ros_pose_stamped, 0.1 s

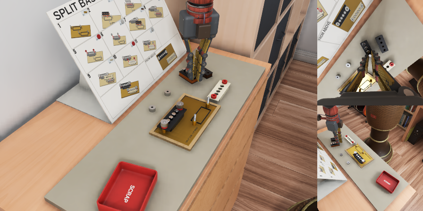R 647 30 830, 0 1 -100, -84 -55 0, 8. Camera 481 785 1335, 26 -73 -63, -94 -34 0
pose: {position: {x: 0.6470, y: 0.0304, z: 0.8300}, orientation: {x: -0.879, y: 0.476, z: 0.003, w: 0.002}}
gripper: {position: 0.0082}

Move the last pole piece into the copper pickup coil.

pose: {position: {x: 0.6465, y: 0.0301, z: 0.8293}, orientation: {x: -0.879, y: 0.476, z: 0.003, w: 0.001}}
gripper: {position: 0.0204}
